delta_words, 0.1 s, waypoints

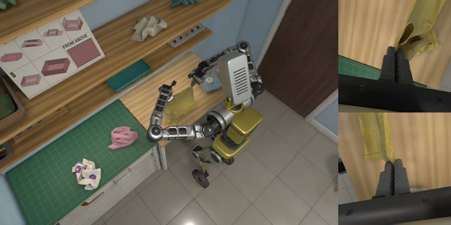R 145 1307 1005, -29 96 2, -63 -21 75, 4. L -56 1238 846, -5 92 39, 60 34 -72, 3. Base. Camera 2303, -2 86 50, 100 3 0

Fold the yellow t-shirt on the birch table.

R left 27 down 42 away 33 close 3 L left 30 down 43 away 39 tipnear 3 ccw 4 tipleft 8 close 3 B500500500
